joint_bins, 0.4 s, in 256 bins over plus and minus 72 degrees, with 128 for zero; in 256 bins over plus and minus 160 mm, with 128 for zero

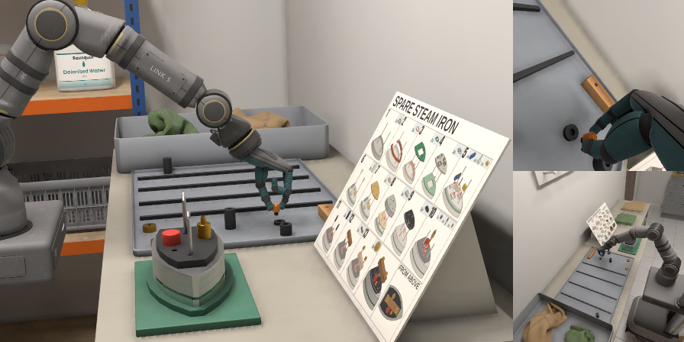R joints 7 29 1 99 0 15 -8, 587 -47 47, 0 -9 -100, 100 1 0, 2, tips 13 29 104, 13 50 105, 5 37 54. Torso joints 464. Base. Camera 355 -1471 467, 13 96 -24, 99 -15 -4

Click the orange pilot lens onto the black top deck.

159 110 144 137 142 139 99 0 128 128 128 128 128 128 128 128 128 128 128 128 128
